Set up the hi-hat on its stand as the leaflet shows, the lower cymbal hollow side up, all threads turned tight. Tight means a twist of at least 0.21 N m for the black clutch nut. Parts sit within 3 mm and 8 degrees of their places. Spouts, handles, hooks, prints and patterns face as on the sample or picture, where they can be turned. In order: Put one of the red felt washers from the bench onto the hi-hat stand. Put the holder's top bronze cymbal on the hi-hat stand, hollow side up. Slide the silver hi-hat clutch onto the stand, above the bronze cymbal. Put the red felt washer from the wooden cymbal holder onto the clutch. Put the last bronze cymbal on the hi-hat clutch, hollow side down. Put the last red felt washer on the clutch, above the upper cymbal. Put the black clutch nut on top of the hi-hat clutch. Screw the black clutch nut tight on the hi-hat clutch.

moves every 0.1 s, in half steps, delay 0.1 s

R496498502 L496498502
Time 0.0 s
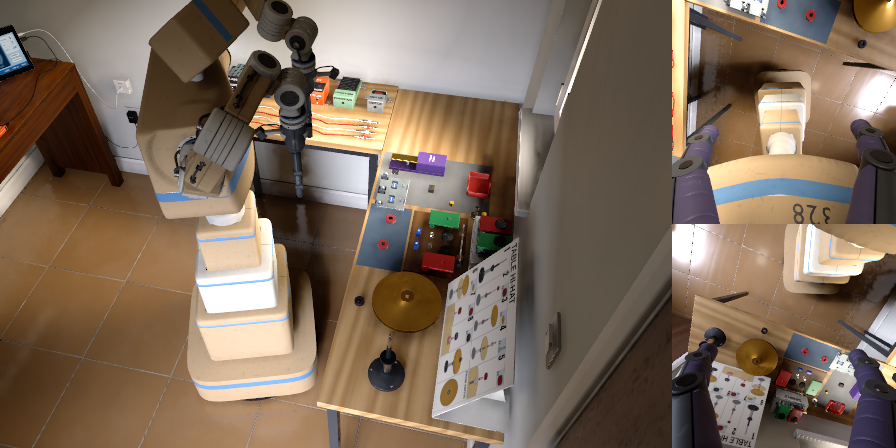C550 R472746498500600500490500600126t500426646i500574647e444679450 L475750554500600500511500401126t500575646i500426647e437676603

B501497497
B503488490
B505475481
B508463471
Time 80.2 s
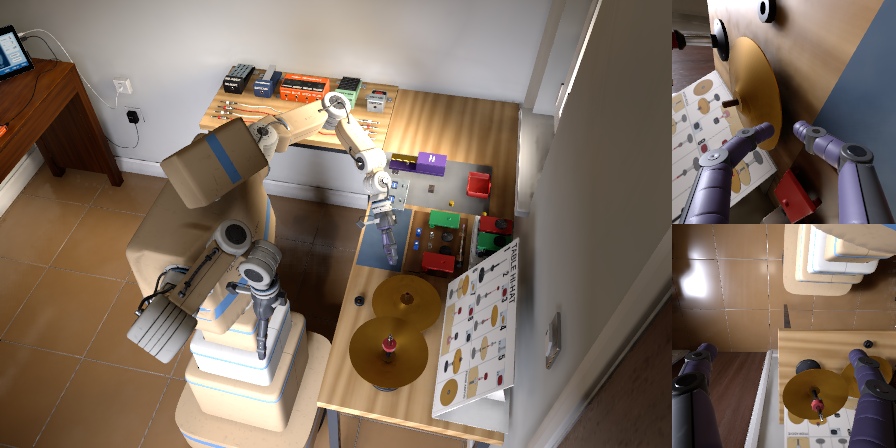C550 R459784414500600500525500597126t500426646i500574647e420719374 L535854510519561423485579560018t500517646i500483647e490789605

hold
L499498498
hold
L498500496
L501508484
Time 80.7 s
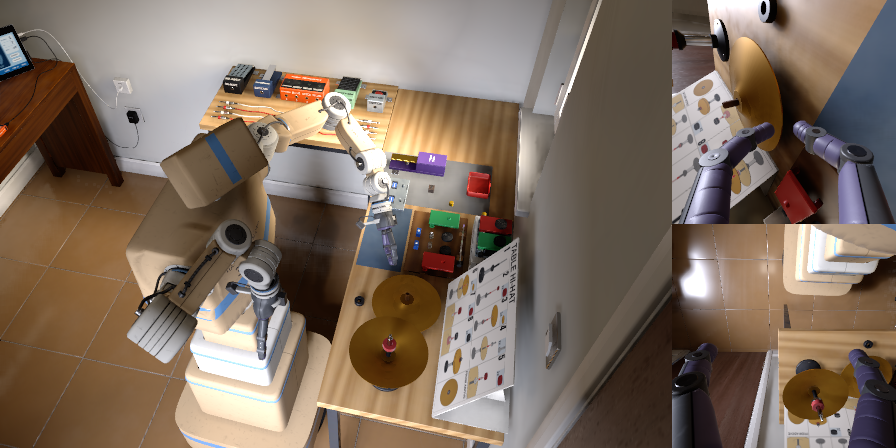C550 R459784414500600500525500597126t500426646i500574647e420719374 L535855510519561423485579560018t500517646i500483647e490789604

L505518469
L508522461
L509518458
L509508458
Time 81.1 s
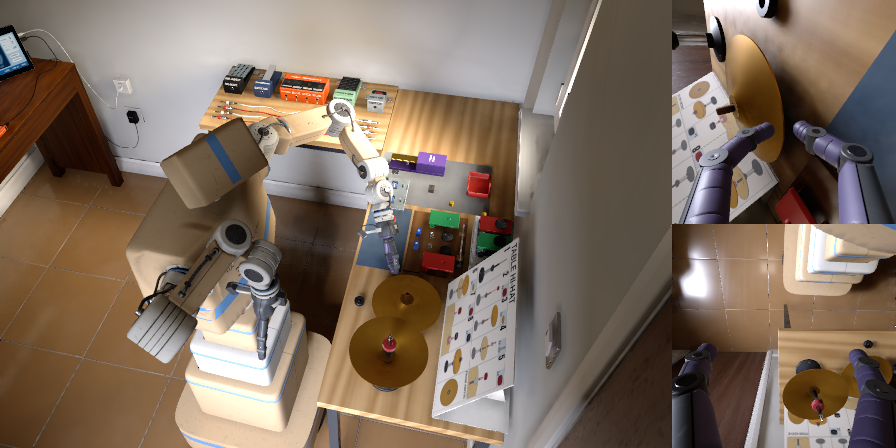C550 R459784413500600500525500597126t500426646i500574647e420719374 L537859502519561423485579560018t500517646i500483647e495793598

L508498461499500498500
L503490474487500495500
L501482488475500494500
L500478500467500491500
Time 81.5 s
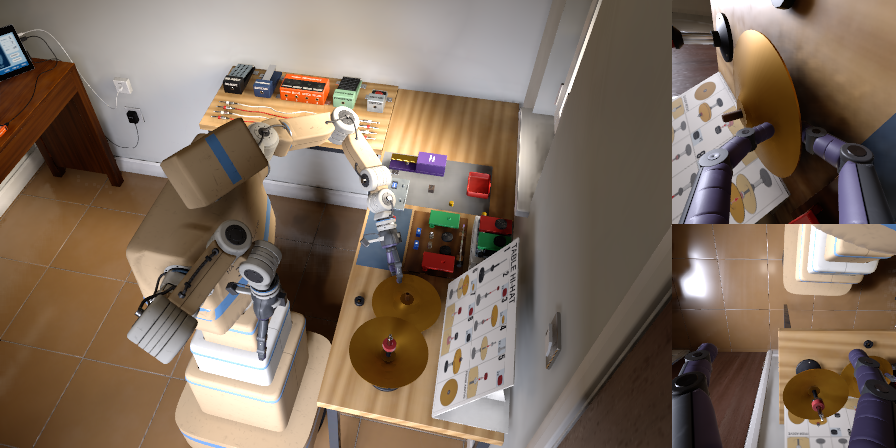C550 R459784413500600500525500597126t500426646i500574647e420719374 L539858496520554418487584553018t500518646i500483647e495796596

L498476501464500491500
L497478504464498491500
L496482506464498491500t500500499
L496484506466500490500
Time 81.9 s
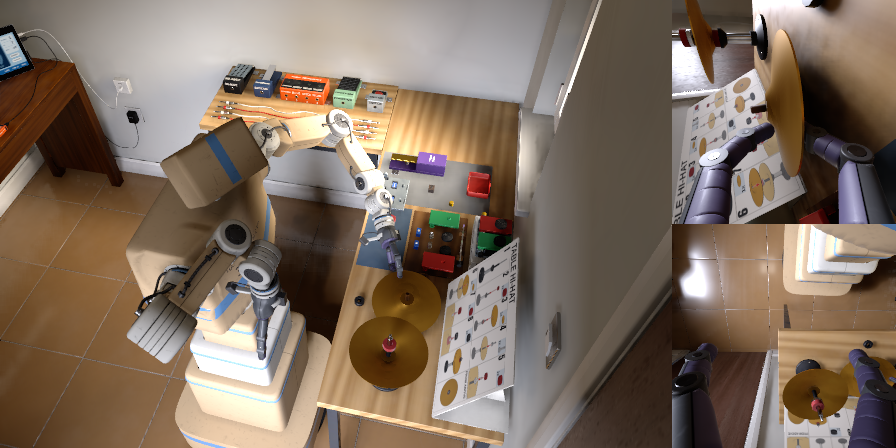C550 R459784414500600500525500597126t500426646i500574647e420719374 L539853497523531408493595530019t500518647i500483647e490802599

L496486506472500492500
hold
L497496499495500498500
Lt500498500
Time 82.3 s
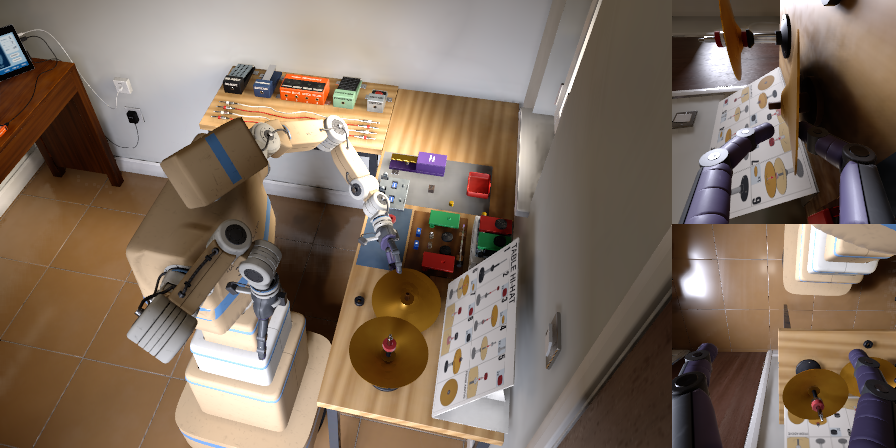C550 R459784414500600500525500597126t500426646i500574647e420719374 L538852497524517404496598517019t500518646i500483647e488806599

L497496499t500500499i500505500
Lt500501500
Li500505500
Li500505500
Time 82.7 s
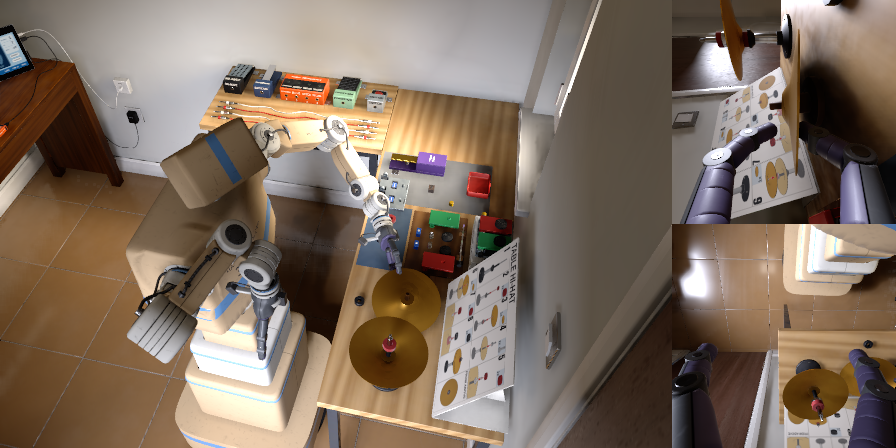C550 R459784414500600500525500597126t500426646i500574647e420719374 L538851497524517404496598517016t500520646i500487647e488806599

Li500505500
Li500505500
Li500505500
Lt500499500i500502499
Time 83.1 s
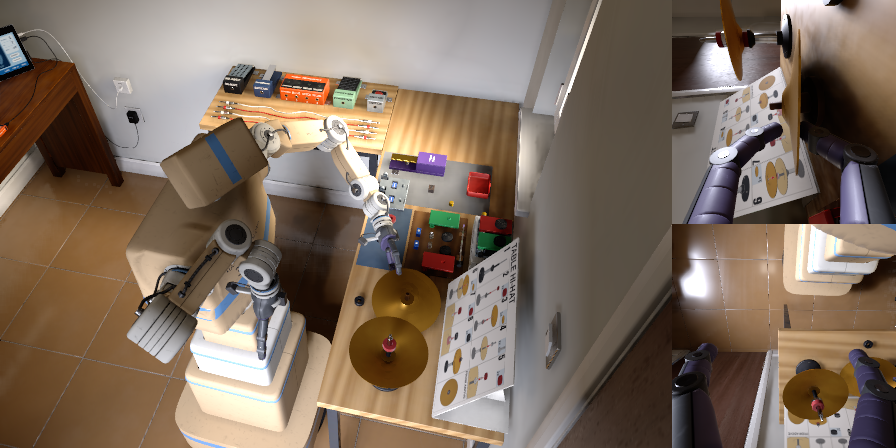C550 R459784414500600500525500597126t500426646i500574647e420719374 L538851497524517404496598517011t500520646i500492647e488806599

Lt500491497i500512494
Lt500480491i500525484
Lt500471485i500536473
Lt500474485i500532474
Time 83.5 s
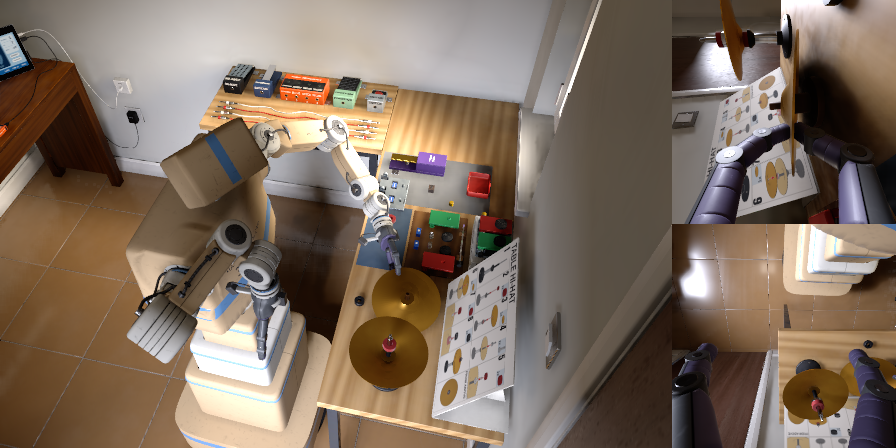C550 R459784413500600500525500597126t500426646i500574647e420719374 L538852497524517404496598517000t500513644i500501642e488806599

Lt500474485i500532474
Lt500474485
hold
hold
L498488501488500497500
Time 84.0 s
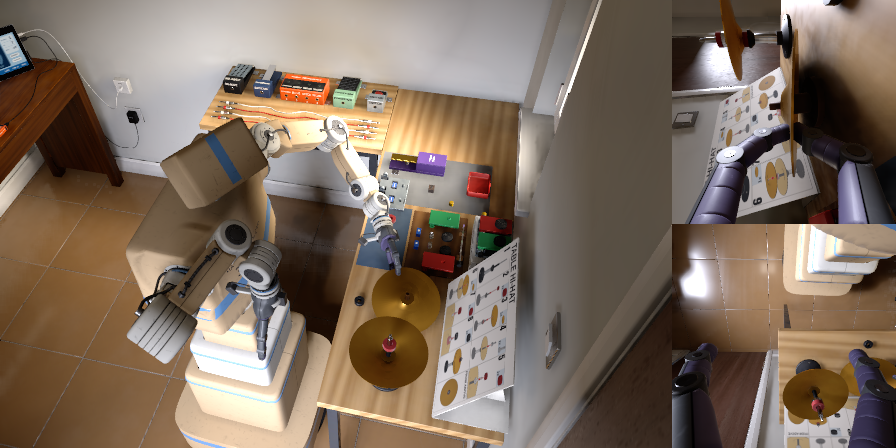C550 R459784413500600500525500597126t500426646i500574647e420719374 L538851497524517404497599516000t500513644i500501642e488806599

L498478501475500494500
L497472499467500491500
L499468498464500491500
L499462498467500491500
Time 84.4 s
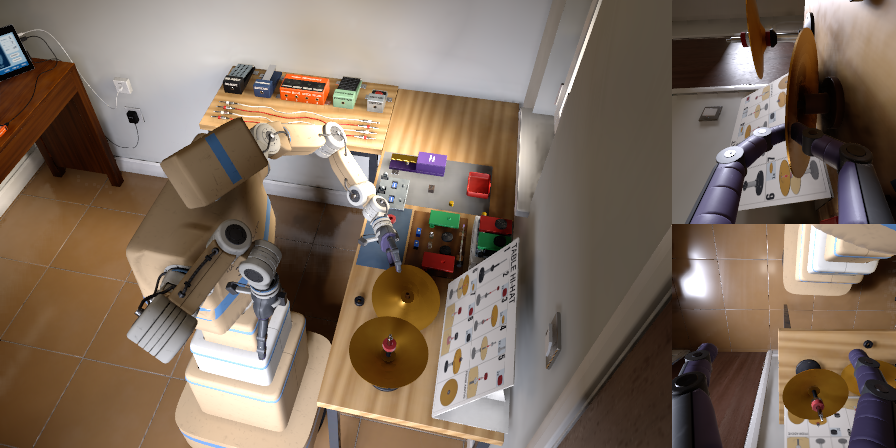C550 R459784414500600500525500597126t500426646i500574647e420719374 L539846497524496403501600496000t500512643i500500643e485814596

L497454499469498491500t500475486i500534472e494530478
L497446499472498492500
L498436501474500492500i500536470
L496424502472500493500t500477487i500537468
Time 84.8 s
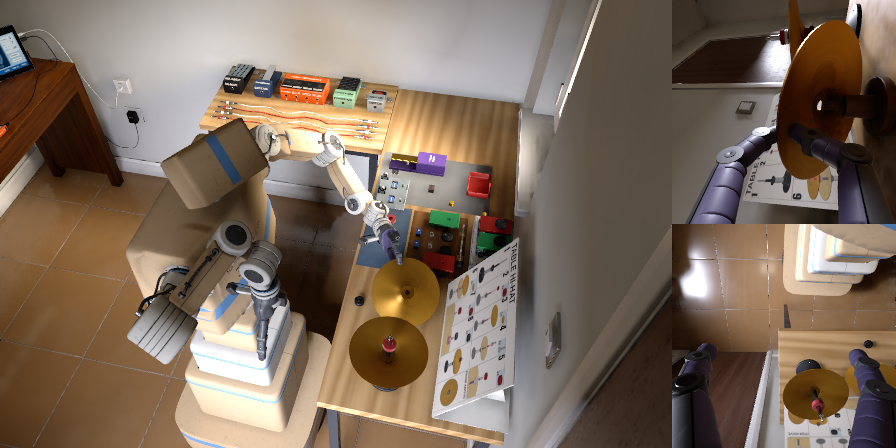C550 R459784413500600500525500597126t500426646i500574647e420719374 L539835497523476406506597477000t500511643i500498645e484818593

L497416499470500492500
L498412492470500492500
L498414486472502493500
L495412467480506494500t500477488i500538466
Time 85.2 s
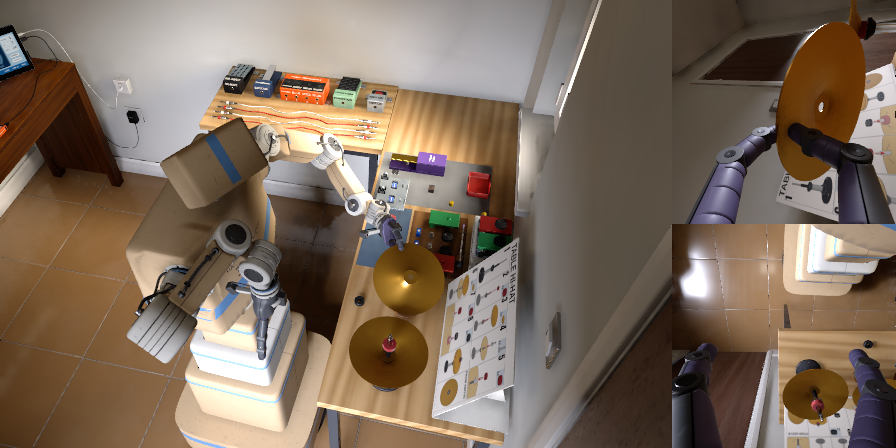C550 R459784413500600500525500597126t500426646i500574647e420719374 L538815495521455413511589456000t500511643i500498645e484819592

L491416449489508496500
L488422437495510498500e534482475
L480428432496510500500e536482469
L476438427496510500500
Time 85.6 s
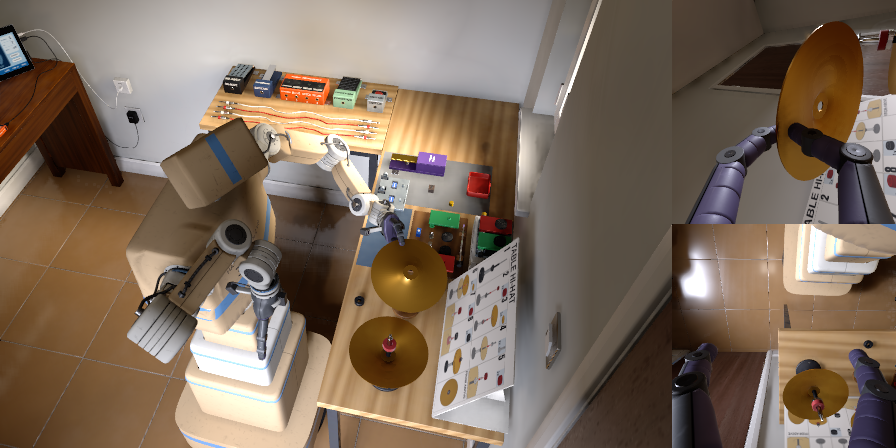C550 R459784413500600500525500597126t500426646i500574647e420719374 L536802484515452414508588453000t500511643i500498645e490816587

L472444423497510499500
L469458417497508499500
L466476414498508501500
L467500414498506501500t500478489i500539465
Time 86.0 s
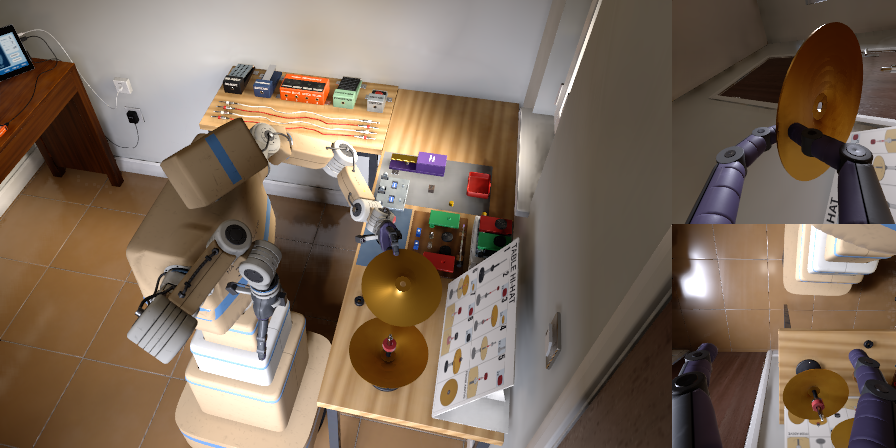C550 R459784413500600500525500597126t500426646i500574647e420719374 L529793464509451413505587451000t500511643i500498645e496816576

L471522416497504499500
L478542426
L484550439500502500500
L490546456500502500500
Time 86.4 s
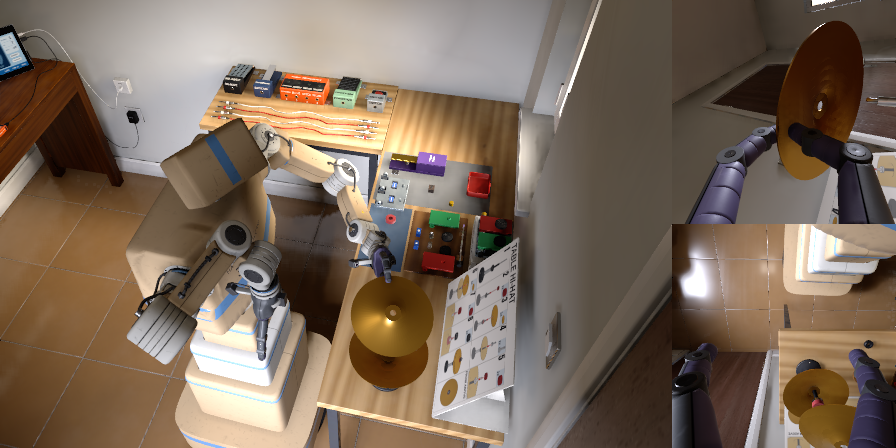C550 R459784413500600500525500597126t500426646i500574647e420719374 L525802450507450414504587450000t500512643i500498645e495822561

L494532474
L497516488
hold
L498496501i500539464
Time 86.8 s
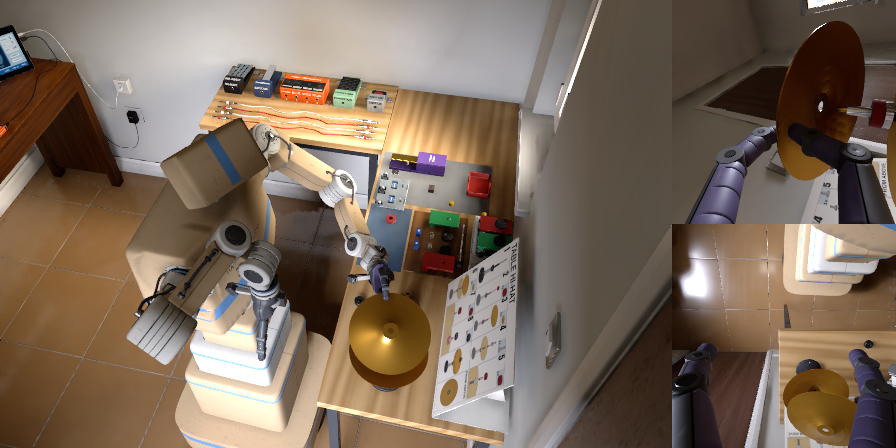C550 R459784413500600500525500597126t500426646i500574647e420719374 L525807446507450413504587451000t500512643i500498645e493824557

Le504496494
hold
hold
L497508504496498497500t500479490i500539463
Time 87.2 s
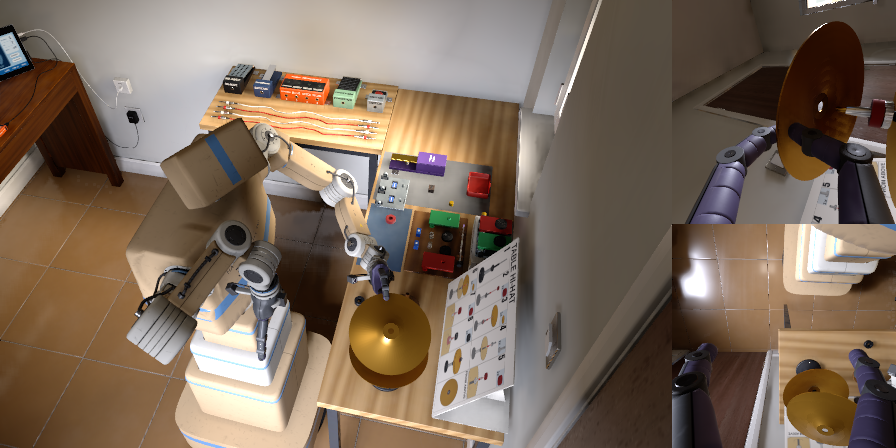C550 R459784413500600500525500597126t500426646i500574647e420719374 L525807446507451413504587451000t500512643i500498645e494824556

L495522504497498495500
L495528503503498496500
L496522502509498500500
L498516501518500500500
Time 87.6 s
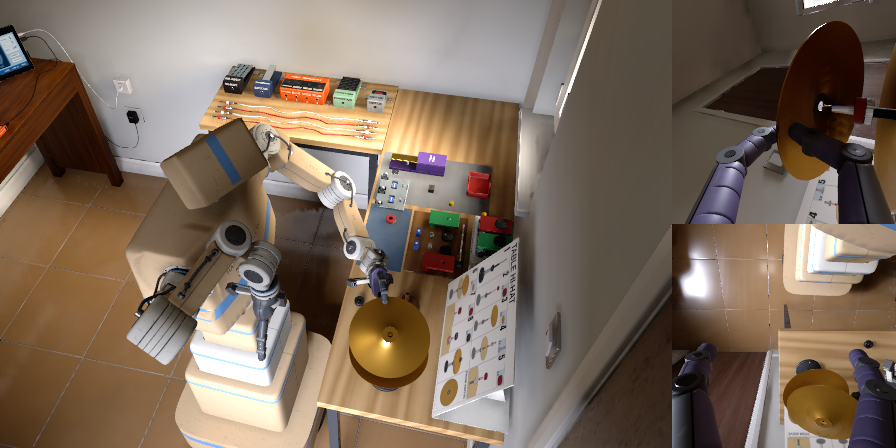C550 R459784413500600500525500597126t500426646i500574647e420719374 L524813446507453412506588454000t500512643i500498645e493825557

L498512501525500501500
L499518503523500502500i500540462
L498524505519500502500
L496528506516500501500
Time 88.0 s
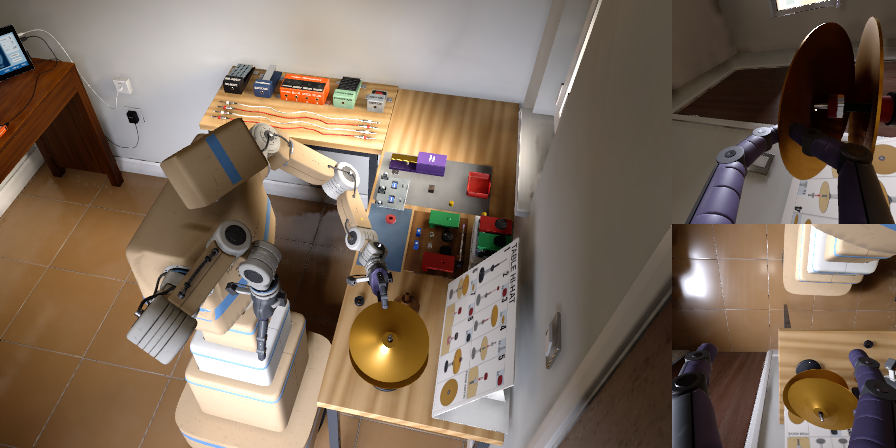C550 R459784413500600500525500597126t500426646i500574647e420719374 L524818446508469405505595469000t500512643i500500644e496821562

L496528506515500499500
L498524505518502500500
L499516503525502501500
L498510501530500503500t500476488i500536465e527454520
